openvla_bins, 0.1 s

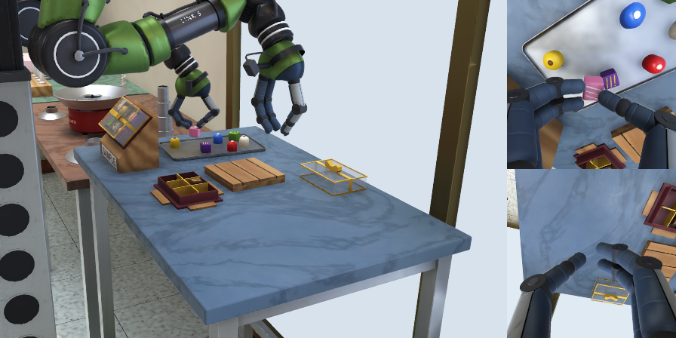R 46 -81 1084, -2 94 34, -75 -24 62, 12, tips 0 -15 145, 12 14 147, -12 14 147. L -156 -108 1545, -1 94 34, 99 6 -14, 14, tips 0 16 129, 12 -15 131, -12 -15 131. Base. Camera 490, 2 -94 -34

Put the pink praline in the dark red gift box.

128 128 128 128 128 128 25 128 128 128 128 128 128 128 128 128 131 133 113 128 158 139 0 128 128 128 128 128 128 128 128 128 128 128 128
